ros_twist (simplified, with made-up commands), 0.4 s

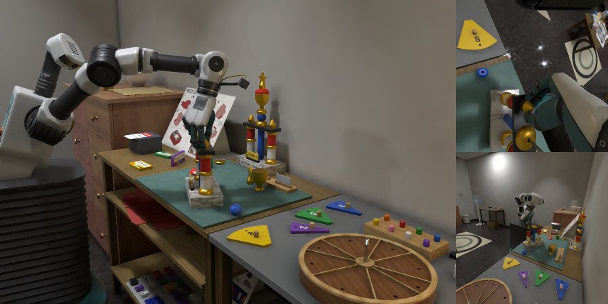R 494 -569 923, 20 31 -93, -79 -51 -34, 17, tips 13 31 124, 24 64 125, 5 61 125, -10 42 56, -22 42 51. Base. Camera 3 -1609 1210, 46 85 -27, 88 -48 0

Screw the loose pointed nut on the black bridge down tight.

twist: {linear: {x: 0.000, y: 0.002, z: 0.000}, angular: {x: 0.01, y: 0.00, z: -1.60}}
gripper: {position: 0.002}
thumb: {thumb_x: 0.003, thumb_y: 0.002, thumb_z: -0.002}
index: {index_x: 0.000, index_y: 0.000, index_z: 0.000}
middle: {middle_x: 0.000, middle_y: 0.000, middle_z: 0.000}
ring: {ring_x: 0.000, ring_y: 0.000, ring_z: 0.000}
little: {little_x: 0.000, little_y: 0.000, little_z: 0.000}
cmd_vel: {linear: {x: 0.000, y: 0.000}, angular: {z: 0.000}}
